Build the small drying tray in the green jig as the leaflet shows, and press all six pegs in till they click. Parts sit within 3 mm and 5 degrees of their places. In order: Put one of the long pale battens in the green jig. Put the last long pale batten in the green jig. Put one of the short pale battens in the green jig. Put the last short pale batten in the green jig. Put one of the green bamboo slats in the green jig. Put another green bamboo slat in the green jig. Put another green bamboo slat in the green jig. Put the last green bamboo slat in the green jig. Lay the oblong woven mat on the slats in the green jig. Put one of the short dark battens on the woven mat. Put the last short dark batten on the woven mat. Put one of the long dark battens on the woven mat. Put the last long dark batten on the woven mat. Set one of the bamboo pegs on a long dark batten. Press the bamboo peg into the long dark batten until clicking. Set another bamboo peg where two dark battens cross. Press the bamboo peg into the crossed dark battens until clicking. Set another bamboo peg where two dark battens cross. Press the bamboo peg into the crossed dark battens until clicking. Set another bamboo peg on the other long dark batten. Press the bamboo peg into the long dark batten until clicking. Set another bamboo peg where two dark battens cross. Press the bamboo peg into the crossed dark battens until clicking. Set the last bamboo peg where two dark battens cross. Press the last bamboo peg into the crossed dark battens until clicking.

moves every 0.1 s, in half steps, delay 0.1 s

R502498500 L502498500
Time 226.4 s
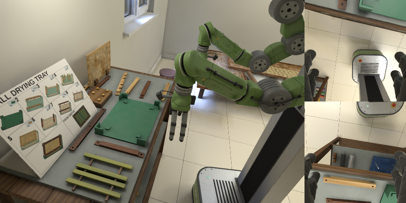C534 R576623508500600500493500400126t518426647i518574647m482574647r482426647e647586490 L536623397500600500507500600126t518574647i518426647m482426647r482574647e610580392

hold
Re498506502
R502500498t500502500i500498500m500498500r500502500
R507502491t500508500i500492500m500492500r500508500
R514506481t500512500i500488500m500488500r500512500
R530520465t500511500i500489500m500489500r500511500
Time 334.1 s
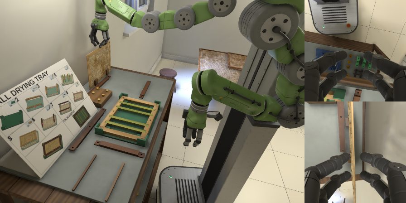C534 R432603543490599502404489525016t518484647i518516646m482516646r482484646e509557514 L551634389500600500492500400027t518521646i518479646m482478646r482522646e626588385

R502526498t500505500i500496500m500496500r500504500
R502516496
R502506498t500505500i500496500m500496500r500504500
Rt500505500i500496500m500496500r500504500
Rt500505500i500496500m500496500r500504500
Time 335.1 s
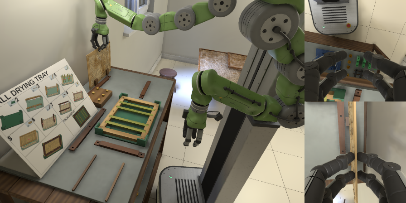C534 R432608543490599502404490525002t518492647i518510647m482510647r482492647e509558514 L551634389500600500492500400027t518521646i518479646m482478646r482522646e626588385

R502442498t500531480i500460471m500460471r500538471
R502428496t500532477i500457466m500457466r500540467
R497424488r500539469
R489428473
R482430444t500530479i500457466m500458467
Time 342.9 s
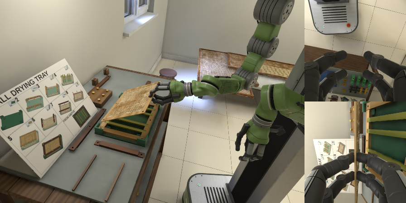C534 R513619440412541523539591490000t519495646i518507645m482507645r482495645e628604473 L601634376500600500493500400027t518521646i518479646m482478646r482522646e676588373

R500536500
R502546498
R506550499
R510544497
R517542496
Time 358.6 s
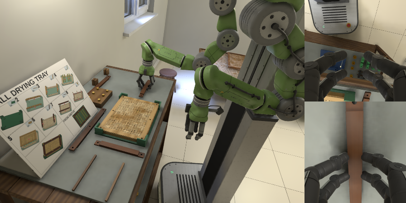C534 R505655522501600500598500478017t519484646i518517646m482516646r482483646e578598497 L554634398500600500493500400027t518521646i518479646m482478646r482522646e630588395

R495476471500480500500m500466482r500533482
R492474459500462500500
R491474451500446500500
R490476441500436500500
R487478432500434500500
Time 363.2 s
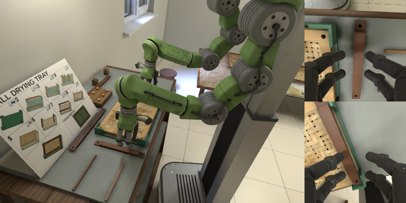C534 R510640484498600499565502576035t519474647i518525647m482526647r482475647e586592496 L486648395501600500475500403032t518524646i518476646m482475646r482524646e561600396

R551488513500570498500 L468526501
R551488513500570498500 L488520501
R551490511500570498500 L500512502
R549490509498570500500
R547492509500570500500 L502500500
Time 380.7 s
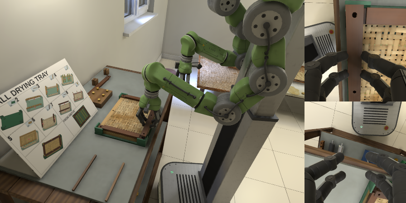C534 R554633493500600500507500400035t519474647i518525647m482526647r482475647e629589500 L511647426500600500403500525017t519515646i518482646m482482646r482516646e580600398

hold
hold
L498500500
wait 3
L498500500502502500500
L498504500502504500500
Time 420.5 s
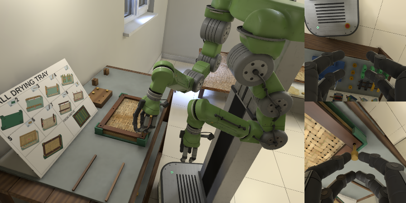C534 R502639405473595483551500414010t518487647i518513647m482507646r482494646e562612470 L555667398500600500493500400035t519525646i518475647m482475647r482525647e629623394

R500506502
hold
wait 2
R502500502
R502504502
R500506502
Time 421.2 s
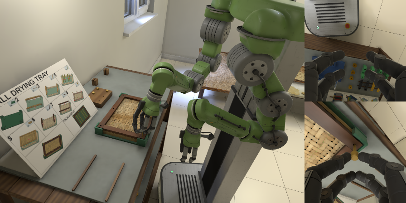C534 R502640405473595483551499414010t518487647i518513647m482507646r482494646e563613470 L555667398500600500493500400035t519525646i518475647m482475647r482525647e629623394

R500508502
R500508502
Rt500503499i500496499m500497499r500503499
R502502500t500501500i500499500m500499500r500501500
Rt500499500i500501500m500501500r500499500
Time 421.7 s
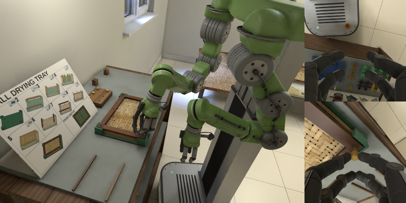C534 R502642405473595483551499414010t518486647i518513647m482507646r482494646e563614471 L555667398500600500493500400035t519525646i518475647m482475647r482525647e629623394

Rt500498500i500501500m500501500r500499500
R500500502t500498500i500502500m500502500r500498500
Rt500497500i500503500m500503500r500497500
Rt500495500i500506500m500508500r500492500
Rt500496500i500504500m500509500r500490500
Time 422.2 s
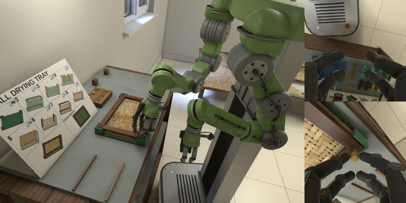C534 R502642405473595483551499414018t518482647i518516647m482511646r482490646e563614471 L555667398500600500493500400035t519525646i518475647m482475647r482525647e629623394

Rt500498499m500508500
hold
Rr500497500
hold
hold
R498490504498500498500 Le496514500
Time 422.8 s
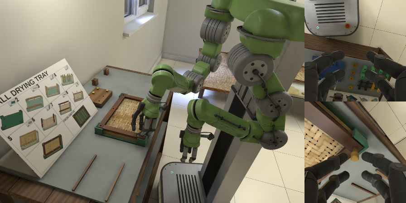C534 R502642405473595483551499414022t518481646i518519647m482519646r482481646e563614471 L555667398500600500493500400035t519525646i518475647m482475647r482525647e629623394

R493482507494498495500
R488482515489496493500
R488486519483494490500
R488496523481494488500
R488504519483494490500
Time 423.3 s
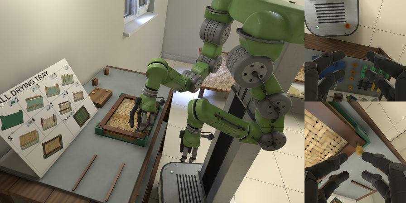C534 R499639408480594472554486417022t518481646i518519647m482519646r482481646e560615474 L555667398500600500493500400035t519525646i518475647m482475647r482525647e629625394

R493512513489496493500
R499514506
R502518502
R504526500500500500500i500501500
R502528500
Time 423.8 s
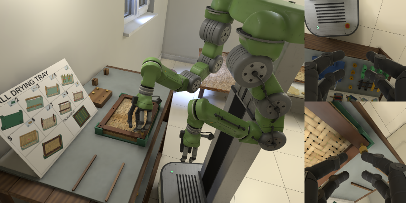C534 R498642409484593466555480419022t518481646i518518646m482519646r482481646e560617476 L555667398500600500493500400035t519525646i518475647m482475647r482525647e629625394

R500532502
R500536500i500501501
R498536498i500500501
R498530498i500500502
R498532500
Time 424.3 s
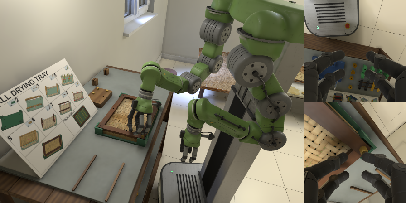C534 R499645409485592465555479419023t518480646i518519644m482519646r482481646e561619477 L555667399499600500493500400035t519525646i518475647m482475647r482525647e629625394

Ri500501504
R498530502i500501505
R498522504
R500512504i500502505
R500498504i500501505
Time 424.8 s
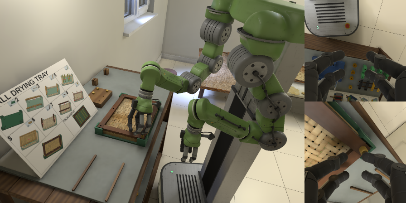C534 R498645409485593465555478419023t518480646i518519646m482519646r482481646e560619477 L555667399499600500493500400035t519525646i518475647m482475647r482525647e629625394

R500484504i500501504
R500478502
R502478500i500499499
R504488500i500499497
Ri500499497
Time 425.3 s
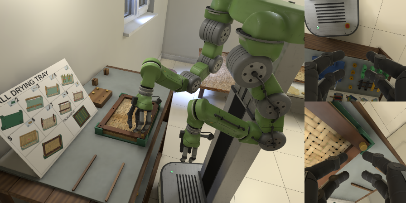C534 R498641409484593467555480419023t518480646i518519648m482519646r482481646e560617476 L555667398500600500493500400035t519525646i518475647m482475647r482525647e629625394

hold
hold
R493498513m500501500
R483496530500502500500
R466496559502508498500
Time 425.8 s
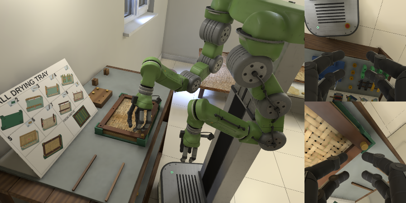C534 R497640412484593467554480418022t518480646i518519647m482519646r482481646e560617477 L555667398500600500493500400035t519525646i518475647m482475647r482525647e629625394

R449498583506516497500
R435500604508526497500
R430498614510532497500
R428498619512536499500
R426498619512536499500
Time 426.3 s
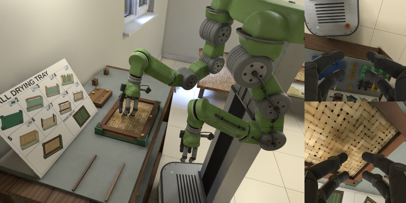C534 R480640438480595477534485407022t518480646i518519647m482519646r482481646e555615482 L555667399500600500493500400035t519525646i518475647m482475647r482525647e629625394

R426498619512538501500
R428498619512540501500
R430500620512542503500
R432502622512542503500
R434506622514542505500e464490522
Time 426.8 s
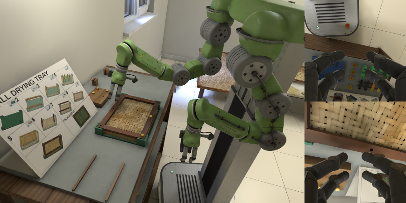C534 R461640469474597494500494400023t518480646i518519647m482520646r482481646e545612488 L555667399500600500493500400035t519525646i518475647m482475647r482525647e629625394

R438510620511540507500e467492525
R445514609509532507500
R454512594505524507500
R472508559504512504500
R489504527
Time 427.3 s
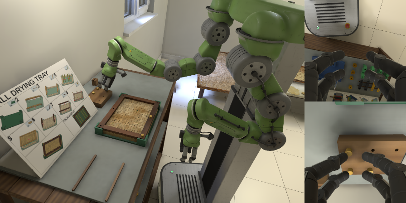C534 R447643494471595507475499403023t518480646i518519647m482520646r482481646e538611494 L555667399500600500493500400035t519525646i518475647m482475647r482525647e629625394

R499502506
hold
hold
hold
R502508500
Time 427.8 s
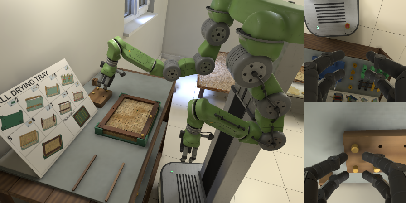C534 R447644495470595507475500403023t518480646i518519647m482520646r482481646e538611494 L555667399500600500493500400035t519525646i518475647m482475647r482525647e629625394

R504516500502502502500
R504522498
R504522498t500502500i500497500m500498500r500502500
R502512500t500504500i500495500m500496500r500504500
Ri500495500m500496500
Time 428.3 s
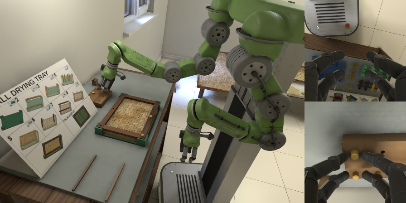C534 R447648495470595508474500403019t518482646i518517647m482518646r482482646e539613494 L555667399500600500493500400035t519525646i518475647m482475647r482525647e629625394

Rt500504500i500495500m500496500r500504500
Rt500504500i500495500m500496500r500504500
Rt500504500i500495500m500496500r500504500
Rt500499500i500499500m500496500r500504500
R502502500m500495500r500504500
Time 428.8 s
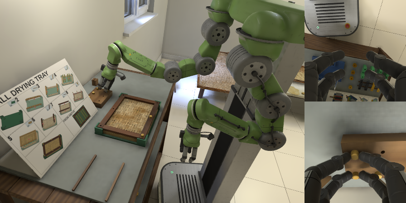C534 R447648495470595508474500403012t518486647i518514647m482512646r482488646e539613494 L555667399500600500493500400035t519525646i518475647m482475647r482525647e629625394

Rr500504500
Rm500495500r500505500
Rm500495500r500505500
Rm500495500r500505500
Rt500503499i500494498m500496498r500504498
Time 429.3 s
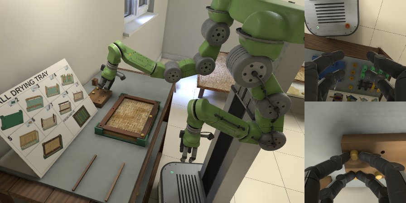C534 R447648495470595508474500403013t518484646i518513647m482507647r482493647e539613494 L555667399500600500493500400035t519525646i518475647m482475647r482525647e629625394

Rt500507498i500489496m500491496r500509496
R502500502t500508498i500488496m500491495r500510495
R502490502
R502482500
R502472500t500505498i500491497m500493497r500507497
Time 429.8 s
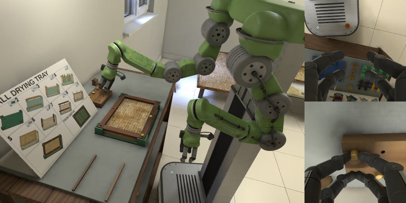C534 R447647495470595508474500403010t518486647i518512647m482506646r482494646e539613494 L555667399500600500493500400035t519525646i518475647m482475647r482525647e629625394

R502468500t500503498i500494498m500496498r500504498
R502466500i500495498
R508468499
R531472491t500504499r500504498
R560478482
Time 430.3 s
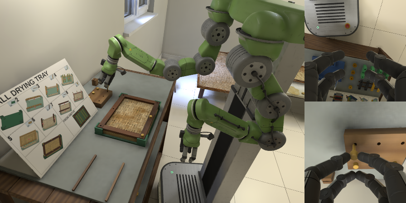C534 R449639495470595508474500403010t518485646i518512647m482506646r482494646e539610493 L555667399500600500493500400035t519525646i518475647m482475647r482525647e629625394

R591480473
R612482467
R622486464t500505498i500493497m500494497r500506497
R624490464t500506498i500492497m500493497r500507497
R624494464i500491497m500492497r500508497e606504505
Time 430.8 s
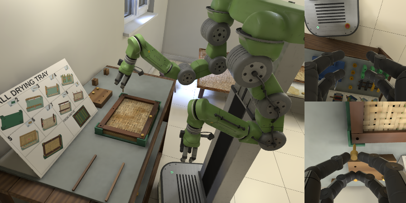C534 R477635487469595508474500403010t518486646i518511646m482506646r482494646e562615492 L555667399500600500493500400035t519525646i518475647m482475647r482525647e629625394

R624498464t500507497i500490496m500491496r500509496e607500511
R624502464e605500517
R622506462e600502526
R616508463e589500533
R604510466e574498540
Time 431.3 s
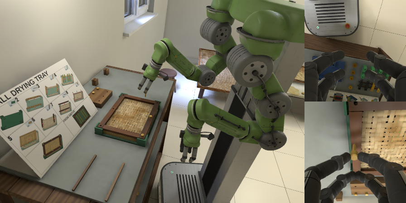C534 R508635478468595508474500403009t518486646i518511647m482506646r482494646e588616498 L555667399500600500493500400035t519525646i518475647m482475647r482525647e629625394

R575512475e549498533
R544512484e528498523
R519508494
Rt500504499i500493498m500494498r500506498
Rt500503499i500495498m500496498r500504498
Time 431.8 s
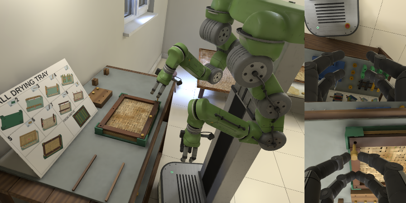C534 R519637475469595508474500403010t518486646i518511647m482506646r482494646e596616504 L555667399500600500493500400035t519525646i518475647m482475647r482525647e629625394

hold
R500502498m500496498r500504498
R500504498
R498508498
R498508498
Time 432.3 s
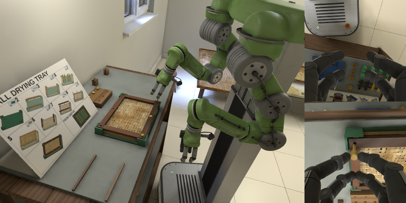C534 R519638474470595508474500403010t518485646i518512647m482506646r482494646e596616503 L555667399500600500493500400035t519525646i518475647m482475647r482525647e629625394

R498508498
hold
R500502500
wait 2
R500496500
R500494500
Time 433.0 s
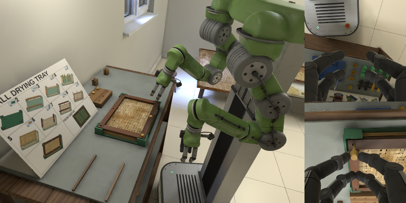C534 R519639474470595508474500403010t518485646i518512647m482506646r482494646e596617503 L555667399500600500493500400035t519525646i518475647m482475647r482525647e629625394

R500496502
hold
R500502502
R500506500
hold
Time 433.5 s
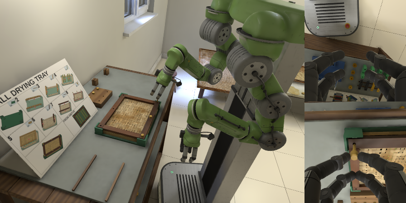C534 R519639474470595508474500403010t518485646i518512647m482506646r482494646e596617503 L555667399500600500493500400035t519525646i518475647m482475647r482525647e629625394

hold
hold
R500502502
R500504502
R500506500
R500508500
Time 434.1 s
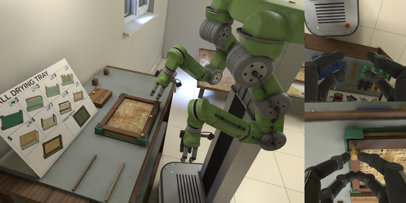C534 R519640474470595508474500403010t518485646i518512647m482506646r482494646e596617504 L555667399500600500493500400035t519525646i518475647m482475647r482525647e629625394

R500508500
R500506500t500503499i500496499m500497499r500503499
Rt500501500i500499500m500499500r500501500
R500502500t500499500i500501500m500501500r500499500
Rt500498500i500501500m500501500r500499500
